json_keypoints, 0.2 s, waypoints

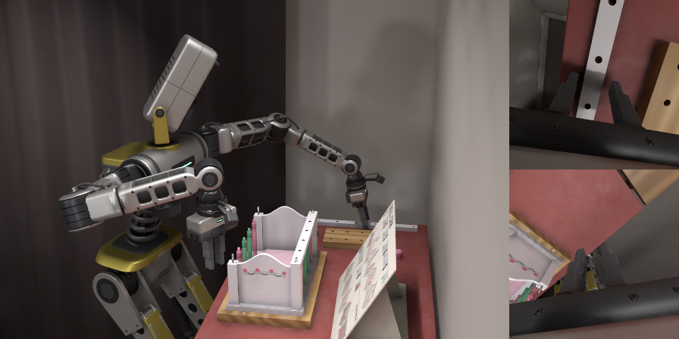R 411 -350 282, 0 1 -100, -28 -96 -1, 21. L 481 564 28, 24 5 -97, 22 -97 0, 42. Base. Camera 1107 -1484 951, -43 84 -32, 89 45 -3
{"right": {"points": [411.3, -351.0, 401.8, 416.9, -330.0, 282.0, 405.4, -369.2, 281.6]}, "left": {"points": [451.8, 557.5, 144.0, 487.7, 533.6, 27.8, 473.8, 594.5, 27.7]}, "base": [0.0, 0.0, 0.000]}

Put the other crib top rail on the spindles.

{"right": {"points": [411.1, -351.0, 401.9, 416.7, -330.0, 282.1, 405.2, -369.2, 281.7]}, "left": {"points": [451.6, 557.5, 135.0, 487.7, 533.6, 18.8, 473.8, 594.5, 18.7]}, "base": [-0.2, 0.0, 0.000]}
